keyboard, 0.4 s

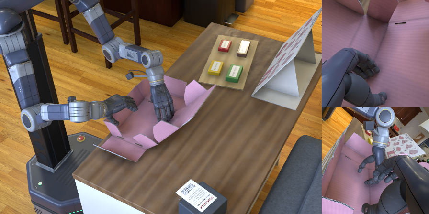R -191 1192 1259, 31 92 23, 60 -38 71, 60, tips 15 9 124, 21 84 125, 4 84 125, -12 84 122, -28 87 109. L -61 1303 1358, 0 100 0, -28 0 96, 40, tips 15 -19 124, 21 -74 125, 4 -74 125, -12 -75 122, -27 -77 110. Base. Camera 1320, -3 68 74, 100 4 0

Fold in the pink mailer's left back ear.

R> s1 e1 j1 x7 thumb 0 5 0 index 0 -5 0 middle 0 -5 0 ring 0 -5 0 little 1 -6 0 L> a1 r8 w2 z16 thumb 1 9 -1 index 0 -11 -2 middle 0 -10 0 ring 0 -9 0 little 0 -9 0
